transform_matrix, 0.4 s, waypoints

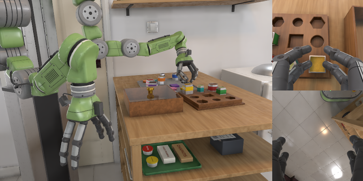R 451 -266 927, 0 0 -100, -1 100 0, 126, tips 18 -74 147, 18 74 147, -18 74 147, -18 -74 147. L 494 483 957, 39 -42 -82, -73 -68 0, 23, tips 18 19 146, 18 -20 146, -18 -19 147, -18 19 147. Base. Camera 830 -648 1226, -49 83 -27, 87 50 -4
right matrix: -1.000 -0.009 -0.001 0.451 -0.009 1.000 -0.004 -0.266 0.001 -0.004 -1.000 0.927; gripper: 0.126; thumb: 0.018 -0.074 0.147; index: 0.018 0.074 0.147; middle: -0.018 0.074 0.147; ring: -0.018 -0.074 0.147
left matrix: 0.557 -0.735 0.387 0.494 -0.602 -0.678 -0.421 0.483 0.572 0.002 -0.820 0.957; gripper: 0.023; thumb: 0.018 0.019 0.146; index: 0.018 -0.020 0.146; middle: -0.018 -0.019 0.147; ring: -0.018 0.019 0.147
base: 0.000 0.000 0.000

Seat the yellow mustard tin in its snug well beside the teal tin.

right matrix: -1.000 -0.009 -0.002 0.451 -0.009 1.000 -0.005 -0.266 0.002 -0.005 -1.000 0.927
left matrix: 0.557 -0.735 0.387 0.495 -0.602 -0.678 -0.422 0.483 0.573 0.002 -0.820 0.957; gripper: 0.011; thumb: 0.018 0.017 0.147; index: 0.018 -0.016 0.146; middle: -0.018 -0.016 0.147; ring: -0.018 0.016 0.147
